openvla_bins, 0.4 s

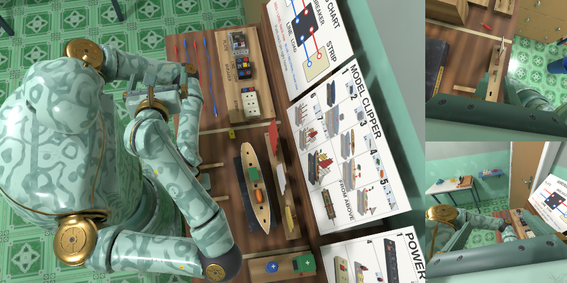R -126 -153 853, -1 -71 71, 99 -12 -11, 110. L -53 209 1131, 10 79 60, -99 14 -2, 29. Base. Camera 1225, -3 -37 -93

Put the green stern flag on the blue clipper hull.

128 128 128 128 128 128 255 129 137 135 128 128 128 67 128 128 128
